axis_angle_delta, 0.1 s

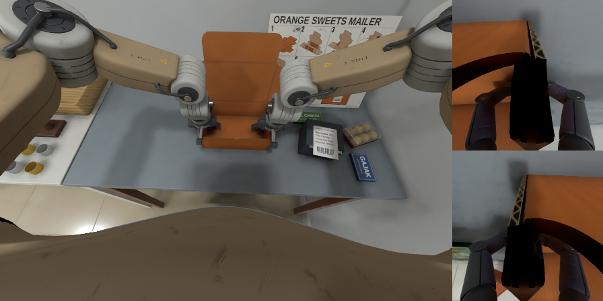R 445 -131 807, 34 0 -94, 0 100 0, 5, tips 0 -13 130, 0 8 130. L 447 96 806, 33 2 -94, -1 100 2, 4, tips 0 12 130, 0 -9 130. Base. Head 3 63. Camera 87 2 1339, 45 2 -89, 4 -100 0

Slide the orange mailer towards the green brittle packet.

right position: 0.0 0.0 -0.3; rotation: 0.61 0.56 -0.56 0.1; gripper: 0.0; thumb: 0.0 0.6 -0.3; index: 0.0 -0.9 -0.5
left position: 0.0 0.0 -0.3; rotation: -0.13 -0.82 0.55 0.4; gripper: 0.0; thumb: 0.0 -0.7 -0.4; index: 0.0 0.9 -0.6
base: 0.0 0.0 0.0
